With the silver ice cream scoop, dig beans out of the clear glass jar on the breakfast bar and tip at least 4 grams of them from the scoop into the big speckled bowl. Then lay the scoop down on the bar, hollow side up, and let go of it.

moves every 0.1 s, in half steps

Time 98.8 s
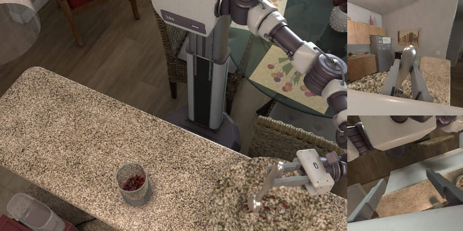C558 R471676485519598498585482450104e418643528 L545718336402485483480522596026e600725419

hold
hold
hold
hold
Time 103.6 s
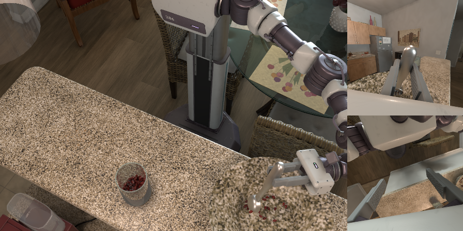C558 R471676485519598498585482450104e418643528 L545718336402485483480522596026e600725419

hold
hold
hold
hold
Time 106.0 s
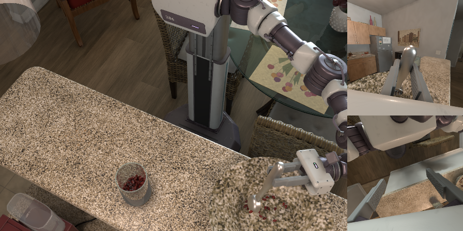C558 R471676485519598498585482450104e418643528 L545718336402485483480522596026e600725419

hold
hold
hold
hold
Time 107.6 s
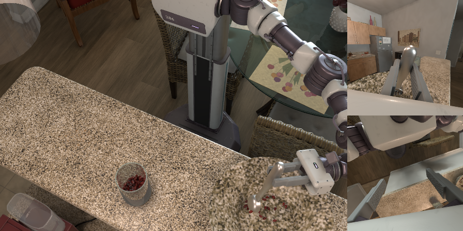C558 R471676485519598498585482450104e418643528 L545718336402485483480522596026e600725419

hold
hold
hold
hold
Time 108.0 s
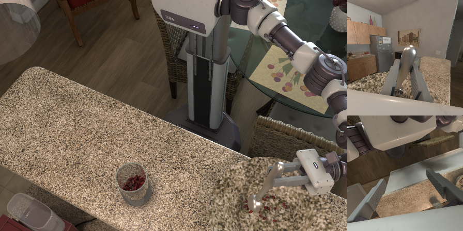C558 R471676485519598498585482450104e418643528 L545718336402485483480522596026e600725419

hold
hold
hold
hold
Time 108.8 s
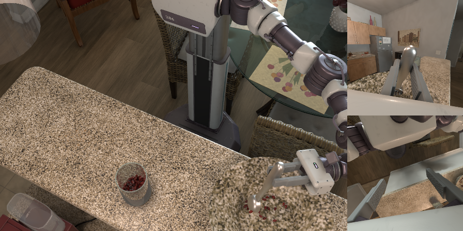C558 R471676485519598498585482450104e418643528 L545718336402485483480522596026e600725419

hold
hold
hold
hold
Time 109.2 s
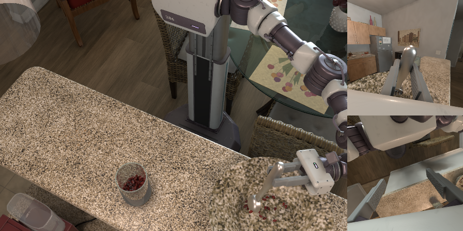C558 R471676485519598498585482450104e418643528 L545718336402485483480522596026e600725419

hold
hold
hold
hold
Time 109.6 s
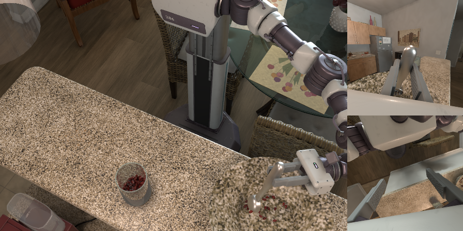C558 R471676485519598498585482450104e418643528 L545718336402485483480522596026e600725419

hold
hold
hold
hold
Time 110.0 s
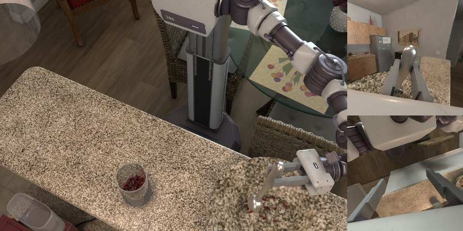C558 R471676485519598498585482450104e418643528 L545718336402485483480522596026e600725419

hold
hold
hold
hold
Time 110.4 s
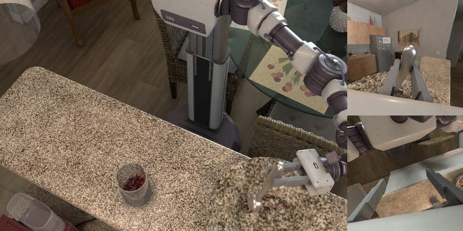C558 R471676485519598498585482450104e418643528 L545718336402485483480522596026e600725419

hold
hold
hold
hold
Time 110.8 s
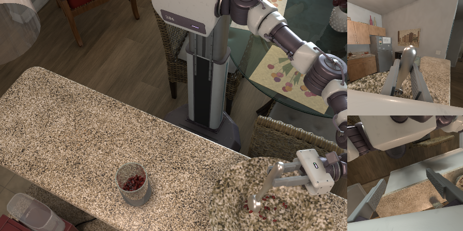C558 R471676485519598498585482450104e418643528 L545718336402485483480522596026e600725419

hold
hold
hold
hold
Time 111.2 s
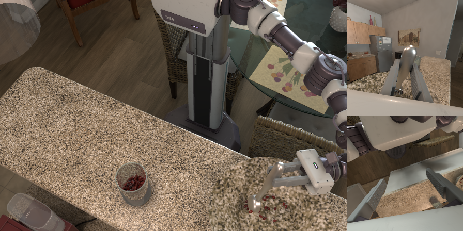C558 R471676485519598498585482450104e418643528 L545718336402485483480522596026e600725419

hold
hold
hold
hold
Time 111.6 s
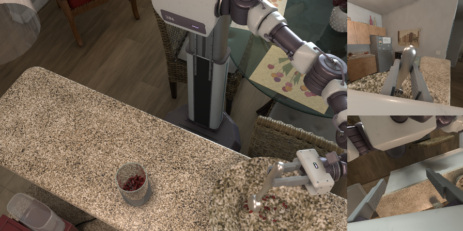C558 R471676485519598498585482450104e418643528 L545718336402485483480522596026e600725419

hold
hold
hold
hold
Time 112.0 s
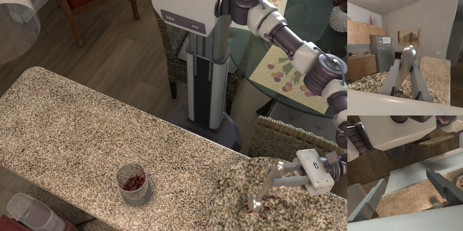C558 R471676485519598498585482450104e418643528 L545718336402485483480522596026e600725419

hold
hold
hold
hold
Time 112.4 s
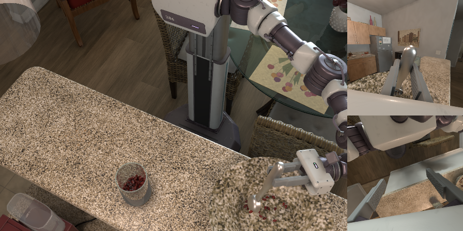C558 R471676485519598498585482450104e418643528 L545718336402485483480522596026e600725419

hold
hold
hold
hold
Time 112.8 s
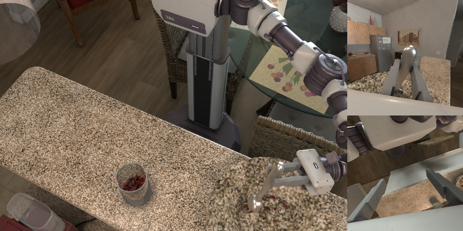C558 R471676485519598498585482450104e418643528 L545718336402485483480522596026e600725419

hold
hold
hold
hold
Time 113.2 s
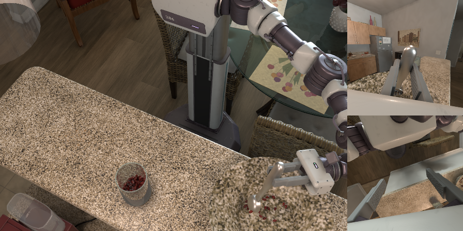C558 R471676485519598498585482450104e418643528 L545718336402485483480522596026e600725419

hold
hold
hold
hold
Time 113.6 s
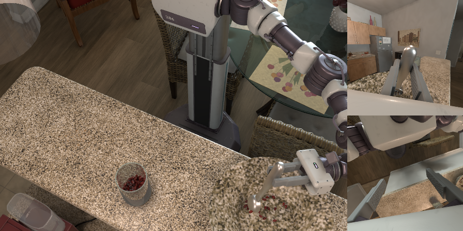C558 R471676485519598498585482450104e418643528 L545718336402485483480522596026e600725419

hold
hold
hold
hold
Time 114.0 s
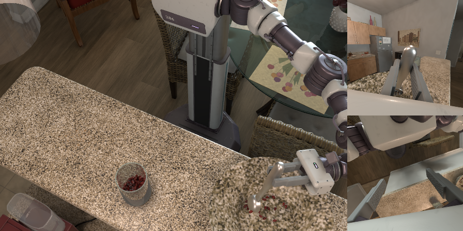C558 R471676485519598498585482450104e418643528 L545718336402485483480522596026e600725419

hold
hold
hold
hold
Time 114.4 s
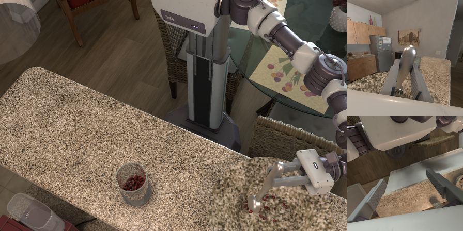C558 R471676485519598498585482450104e418643528 L545718336402485483480522596026e600725419

hold
hold
hold
hold
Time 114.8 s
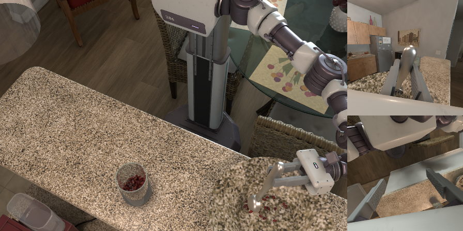C558 R471676485519598498585482450104e418643528 L545718336402485483480522596026e600725419

hold
hold
hold
hold
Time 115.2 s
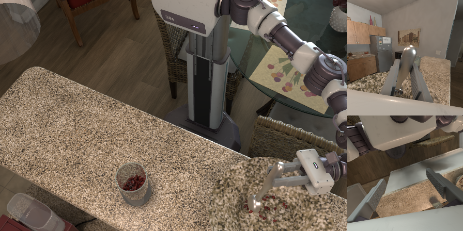C558 R471676485519598498585482450104e418643528 L545718336402485483480522596026e600725419

hold
hold
hold
hold
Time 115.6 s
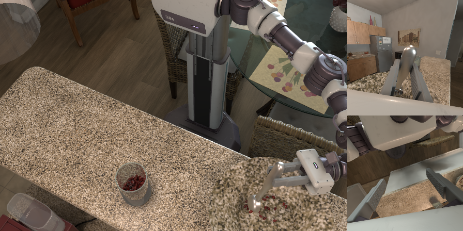C558 R471676485519598498585482450104e418643528 L545718336402485483480522596026e600725419

hold
hold
hold
hold
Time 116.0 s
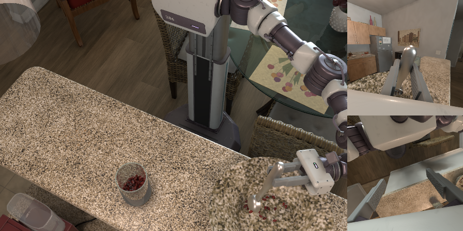C558 R471676485519598498585482450104e418643528 L545718336402485483480522596026e600725419

hold
hold
hold
hold
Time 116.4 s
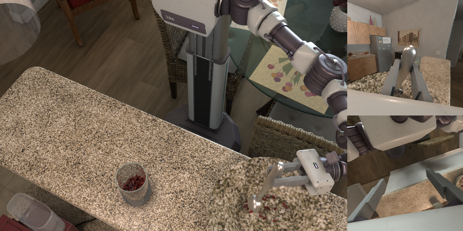C558 R471676485519598498585482450104e418643528 L545718336402485483480522596026e600725419

hold
hold
hold
hold
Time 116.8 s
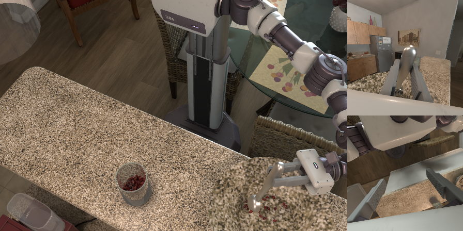C558 R471676485519598498585482450104e418643528 L545718336402485483480522596026e600725419

hold
hold
hold
hold
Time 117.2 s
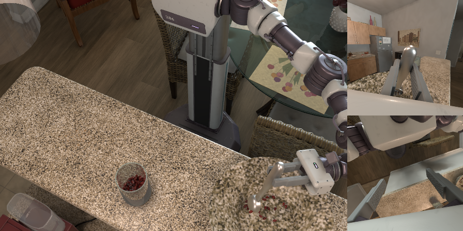C558 R471676485519598498585482450104e418643528 L545718336402485483480522596026e600725419

hold
hold
hold
hold
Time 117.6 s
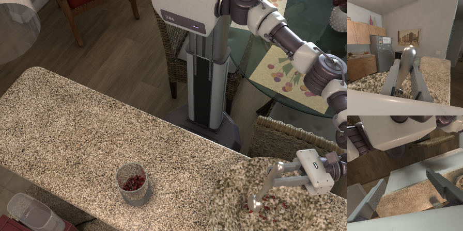C558 R471676485519598498585482450104e418643528 L545718336402485483480522596026e600725419

hold
hold
hold
hold
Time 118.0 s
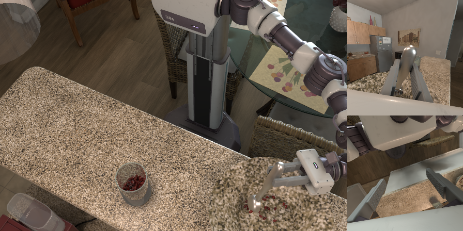C558 R471676485519598498585482450104e418643528 L545718336402485483480522596026e600725419

hold
hold
hold
hold
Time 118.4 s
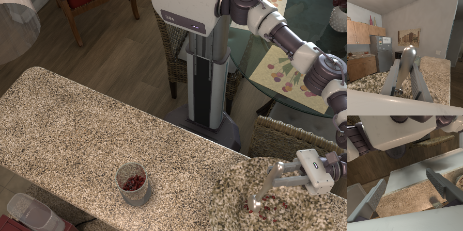C558 R471676485519598498585482450104e418643528 L545718336402485483480522596026e600725419

hold
hold
hold
hold
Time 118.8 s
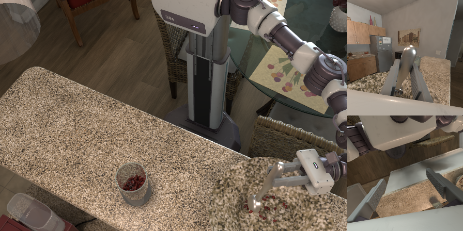C558 R471676485519598498585482450104e418643528 L545718336402485483480522596026e600725419

hold
hold
hold
hold
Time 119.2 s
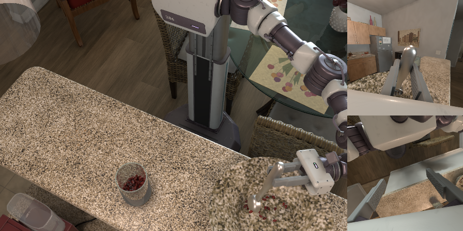C558 R471676485519598498585482450104e418643528 L545718336402485483480522596026e600725419

hold
hold
hold
hold
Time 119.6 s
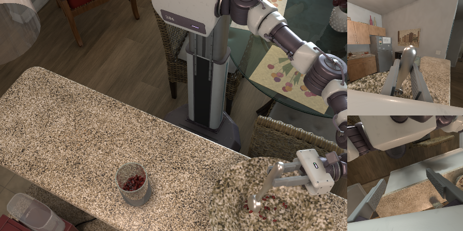C558 R471676485519598498585482450104e418643528 L545718336402485483480522596026e600725419

hold
hold
L494494506
L478484508500504500500
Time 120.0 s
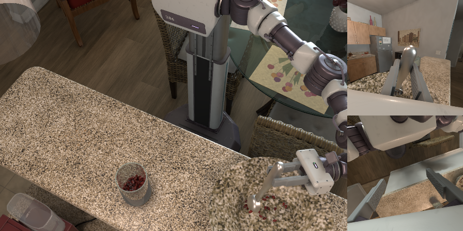C558 R471676485519598498585482450104e418643528 L545717336402485484481522596026e600725419

L456472511498506498500
L432460513496506496500
L414450517496508494500
L408450518496510494500
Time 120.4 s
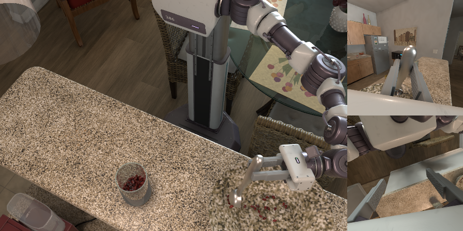C558 R471676485519598498585482450104e418643528 L529709338401489490487525596026e597722417

L406454520496510492500
L408460520496508492500
L406464520496506490500
L404468522496506490500
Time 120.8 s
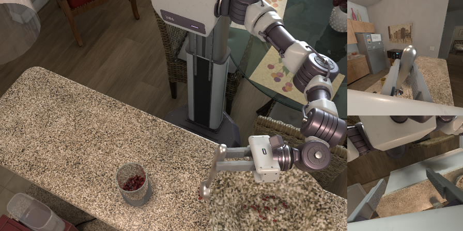C558 R471676485519598498585482450104e418643528 L509701341400495496495528596026e589716413

L406470524496506490500e442472477
L402474526498506488500e440470477
L399478528498506488500
L401482530498506486500
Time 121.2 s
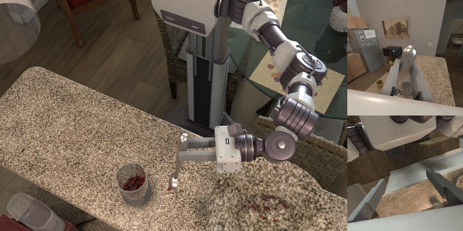C558 R471676485519598498585482450104e418643528 L487696345400504501502530596026e579710409

L401486530496504486500
L403492530496502484500
L405498532496502484500
L403504532496500480500
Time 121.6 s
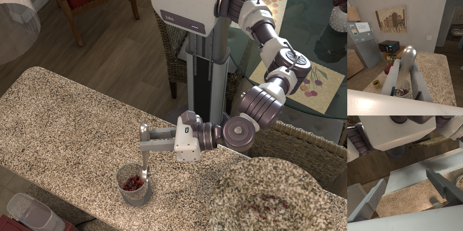C558 R471676485519598498585482450104e418643528 L466695351401517503508531595026e566703407

L405510528496498476500
L414524525496494472500
L432536517494490472500
L456534511494492478500
